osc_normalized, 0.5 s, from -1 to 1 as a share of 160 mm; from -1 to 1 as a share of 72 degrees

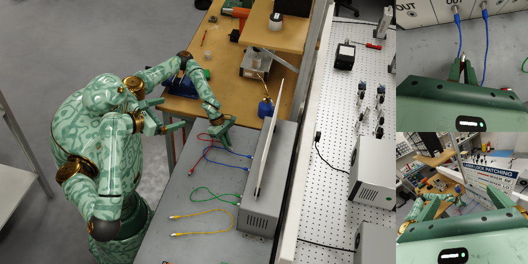R 367 -46 565, 54 79 -29, 81 -58 -8, 110. L 486 276 79, 46 -22 -86, -40 -92 2, 12. Base. Camera 752 -866 1475, -22 63 -75, 95 32 -1

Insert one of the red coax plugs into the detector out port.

[0.000, 0.000, 0.000, 0.000, 0.000, 0.000, -1.00, 0.326, 0.430, -0.057, 0.006, 0.004, 0.310, 1.00, 0.000, 0.000, 0.000]
